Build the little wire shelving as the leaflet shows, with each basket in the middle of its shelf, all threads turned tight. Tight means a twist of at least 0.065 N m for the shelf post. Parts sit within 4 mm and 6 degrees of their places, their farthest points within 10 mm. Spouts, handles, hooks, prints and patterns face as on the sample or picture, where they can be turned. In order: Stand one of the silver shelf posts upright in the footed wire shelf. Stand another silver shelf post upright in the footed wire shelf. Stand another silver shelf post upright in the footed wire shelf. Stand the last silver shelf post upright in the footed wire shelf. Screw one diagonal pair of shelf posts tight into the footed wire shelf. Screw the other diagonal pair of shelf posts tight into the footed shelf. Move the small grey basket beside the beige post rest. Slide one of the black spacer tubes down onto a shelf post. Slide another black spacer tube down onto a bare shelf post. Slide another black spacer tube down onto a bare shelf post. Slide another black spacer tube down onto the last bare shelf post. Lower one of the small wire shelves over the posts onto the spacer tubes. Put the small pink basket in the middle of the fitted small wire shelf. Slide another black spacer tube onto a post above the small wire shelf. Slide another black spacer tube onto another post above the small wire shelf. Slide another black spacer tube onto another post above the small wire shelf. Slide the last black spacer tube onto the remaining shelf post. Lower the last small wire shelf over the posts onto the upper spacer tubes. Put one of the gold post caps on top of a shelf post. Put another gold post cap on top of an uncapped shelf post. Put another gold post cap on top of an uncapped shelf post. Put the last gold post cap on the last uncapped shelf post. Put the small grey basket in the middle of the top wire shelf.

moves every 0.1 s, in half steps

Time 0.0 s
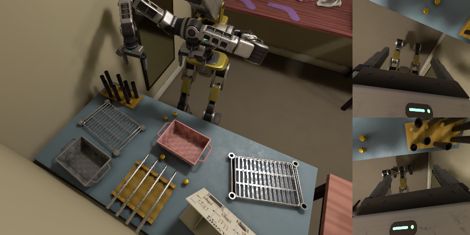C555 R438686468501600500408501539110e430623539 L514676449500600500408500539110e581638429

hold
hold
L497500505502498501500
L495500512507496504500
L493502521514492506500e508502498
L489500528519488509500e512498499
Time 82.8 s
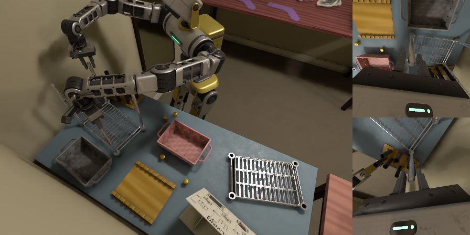C555 R383671449500600500405500468027e410623516 L412671361500600500423500564027e482623376

R500500500500390500500 L500500500501390502500
R500500500500390500500 L500498500501390502500e502490501
R500500500500390500500 L502498499500390500500
R500498500500390500500e500504500 L500498500500390500500
R500498500500390500500 L500500500500392500500
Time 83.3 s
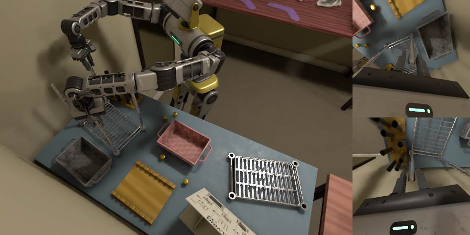C555 R383671449500600500481500402027e409625516 L412671361500600500406500465027e483621376

R500498500500392500500 L500500500501392502500e499490502
R500500500500392500500 L500500500501390502500
R500500500498398501485e498502501 L500498500500398500485
R500500500500438500500 L500500500500438500500
R500500500500488500500 L500500500500488500500
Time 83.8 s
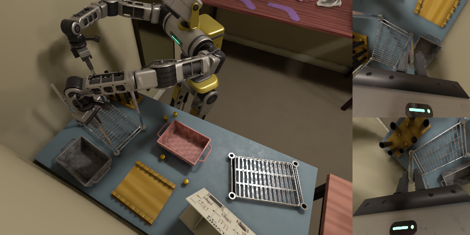C555 R383671449500600500556500417016e409626516 L412671361500600500459500409016e483619377

R500500500500544500500 L500500500500544500500
R500500500500586500500 L500500500500586500500
R500500500500604500500e502492501 L500500500500604500500e499502498
R500500500500608500500 L500500500500608500500
R500500500500610500500 L500500500500610500500
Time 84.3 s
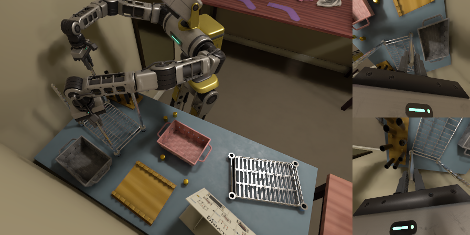C555 R383671449500600500485500401016e409625516 L412671361500600500408500461016e483621377

R500500500500610500500e502490499 L500500500500610500500
R500502500500610500500 L501502502500610500500
R500504500500610500500 L501504502500610500500e500502500
R500508500500610500500e502492499 L500508500500610500500
R500510500500612500500e502490499 L501510502498612501500
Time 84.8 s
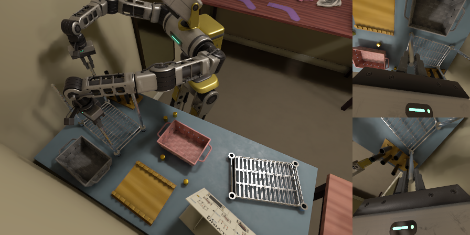C555 R383671449500600500404500473017e410623516 L412671361500600500426500567017e482622377

R500510500500612500500e502492499 L500510500498614501500
R500510500500614500500e502494501 L500510500500614500500
R500510500500614500500e502494501 L502510499499614498500
R499510498500612500500e502494501 L502510499499614498500
R499510498500614500500e502494501 L501510498499614498500
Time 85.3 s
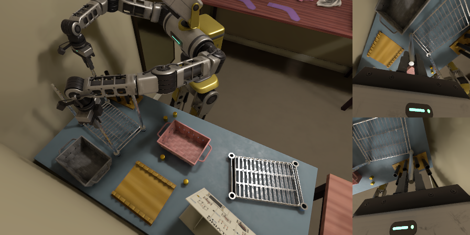C555 R383671449500600500421500561017e411620516 L412671361499600500510500599017e483623375

R500510500500614500500e502492501 L499510498499614498500
R500510500500612500500e502492501 L500510500498614499500
R502510499499614498506e502492499 L500510500498614499500
R500510500499614498505e503490497 L500510500498614499500
R502510499499612498500 L501510502495614497500
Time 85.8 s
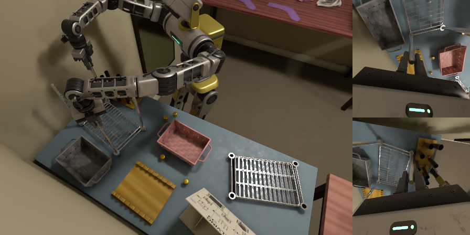C555 R383671450499600500524500597016e412617516 L412671360499600502595500532017e483625375

R502508499499612498500 L499510504494614500500
R501508498499614498500 L498512507496616499500
R501508496500614500500e506486492 L499512504498616499500e502504499
R501508496502606499500e508484491 L501512504498606501500e507500494
R501508498500566500500e503492495 L503510503498568501500
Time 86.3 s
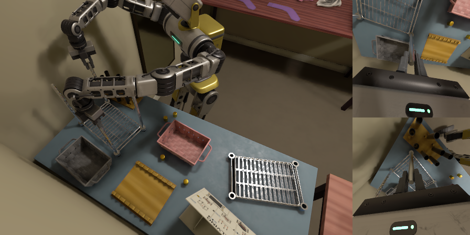C555 R383671449500600500594500535016e413614515 L412671361500600500579500439017e482626375

R501508498500526500500 L502510501500526500500
hold
R500508500
R499500498500500500500 L499500498500500500500
hold
hold
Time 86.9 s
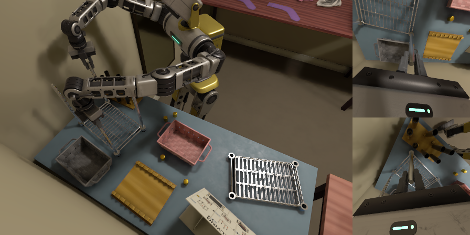C555 R383671449500600501595500530016e414613515 L412671361500600500577500436016e482625375

hold
R500500500500500500516 L500500500500500500516
hold
hold
hold
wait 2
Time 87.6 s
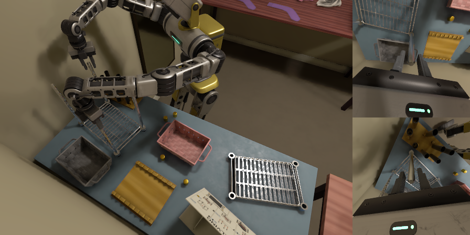C555 R383671449500600500595500530032e413613515 L412671361500600500577500436032e482625375

R500490500499502498500 L502490499500504500500
R500476500499504498500 L502474501
R502456499498502501500 L502454501
R502440499 L503444503
R500432500 L515452508
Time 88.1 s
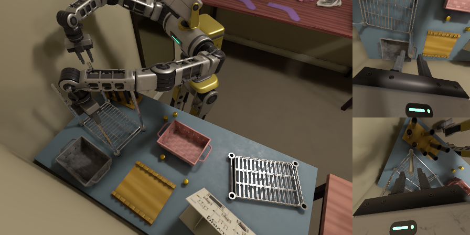C555 R383660449500600499596500529032e415610515 L413661361499600500575500434032e482622377

R500430500 L532472516
R500446500 L548494522
R500464500e511482488 L561508531e568488447
R500482500 L566514535e571492451
L568516535e565498459
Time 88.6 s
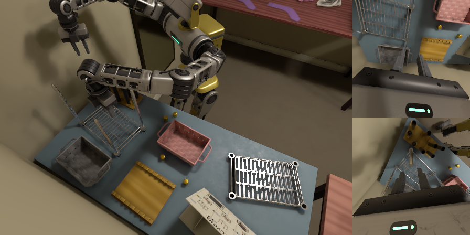C555 R383649449500600500596500529032e418606512 L428661369499600499575500434032e497618365

L553512526
L535508519
L515502510
L505500503
hold
hold
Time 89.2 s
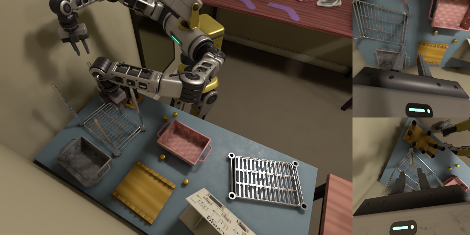C555 R383649449500600500596500529032e418606512 L434662372499600500575500434032e505618361

B500500503
B500500513
B501500527
R501500496 B502500540
L503502497 B502500552
